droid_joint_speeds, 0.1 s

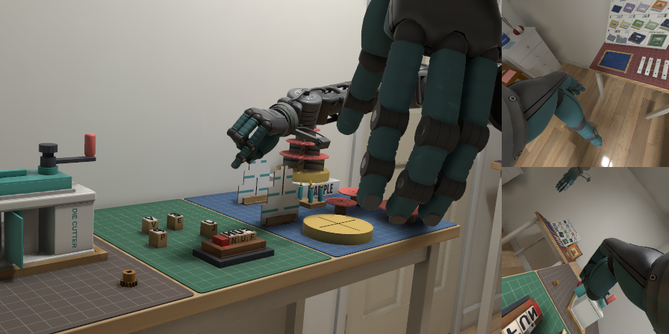R joints 84 86 -95 125 -27 12 85, 506 -208 177, 59 37 -71, 22 78 59, 0, tips 21 44 81, 18 48 125, 6 44 74, -10 40 66. L joints 5 118 12 115 95 -93 121, 443 455 310, 23 -22 -95, -2 -97 22, 96, tips 15 12 123, 21 -106 124, 4 -106 125, -13 -107 122. Torso joints 333. Base. Camera 529 813 362, -5 -98 -18, -100 3 7

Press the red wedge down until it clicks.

[0.59, -0.42, -0.62, -0.42, -1.42, 0.47, 2.11, 1.00, 0.000, 0.000, 0.000, 0.000, 0.000, 0.000, 0.000, 0.000, 0.000, 0.000, 0.000, 0.000, 0.00, 0.00, 0.00, 0.00, 0.00, 0.00, 0.00, 0.00, 0.000, 0.000, 0.000, 0.000, 0.000, 0.000, 0.000, 0.000, 0.000, 0.000, 0.000, 0.000, 0.000, 0.000, 0.000, 0.00]
